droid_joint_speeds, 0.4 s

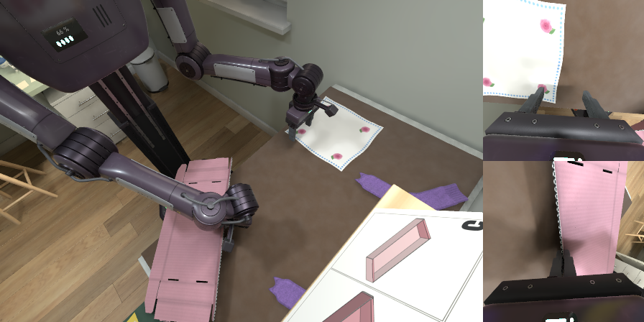R joints 33 -12 -23 37 -43 -95 116, 454 -34 64, -29 -26 -92, -68 -62 39, 2. L joints -1 -1 26 94 -11 -93 -14, 415 369 108, 0 0 -100, 1 -100 0, 76. Torso joints 871. Base. Camera 701 -61 736, -46 28 -84, 68 72 -14

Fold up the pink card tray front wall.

[0.24, -0.08, 0.19, -0.42, 0.35, 0.16, 0.20, 1.00, 0.00, 0.00, 0.00, 0.00, 0.00, 0.00, 0.00, 0.31, -0.002, 0.000, 0.000, 0.000]
